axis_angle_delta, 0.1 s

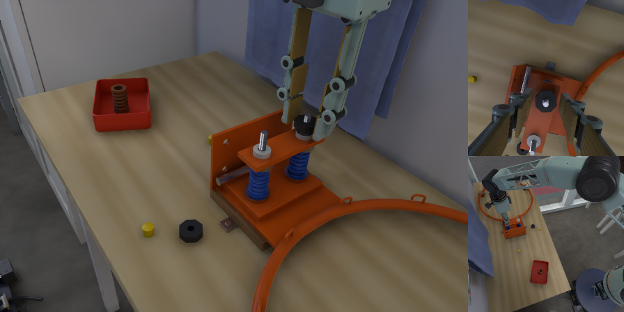R 690 756 162, 0 0 -100, 99 12 0, 47. Camera 1007 358 465, -61 50 -62, 60 80 5

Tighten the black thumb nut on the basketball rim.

rotation: 0.00 0.00 1.00 20.0
